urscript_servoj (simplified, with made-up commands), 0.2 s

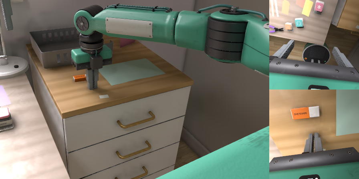R joints 84 9 -91 42 87 -84 34, 791 -111 12, 0 0 -100, -2 -100 0, 4. L joints 110 29 -96 77 106 -97 48, 673 168 271, 0 0 -100, 0 -100 0, 110. Torso joints 548. Camera 126 163 442, 71 -47 -52, -51 -86 6
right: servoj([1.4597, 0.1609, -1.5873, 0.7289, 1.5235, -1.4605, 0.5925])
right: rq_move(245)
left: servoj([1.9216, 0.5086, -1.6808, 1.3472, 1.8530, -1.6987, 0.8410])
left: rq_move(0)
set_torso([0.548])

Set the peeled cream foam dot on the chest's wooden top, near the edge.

right: servoj([1.4677, 0.1723, -1.5832, 0.7466, 1.5241, -1.4701, 0.5982])
right: rq_move(248)
